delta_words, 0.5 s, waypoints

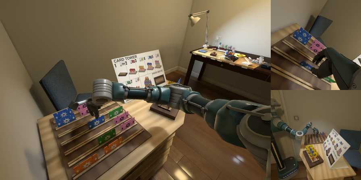R -191 448 433, 1 100 0, -64 0 77, 16, tips 15 31 124, 23 62 125, 6 63 125, -10 40 66, -21 39 60. Base. Camera 544, 1 56 83, 100 -2 0

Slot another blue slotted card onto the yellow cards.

R left 1 down 10 near 1 tipaway 0 open 1t500500500i500500500m500500500r500500500l500500500 B500500500
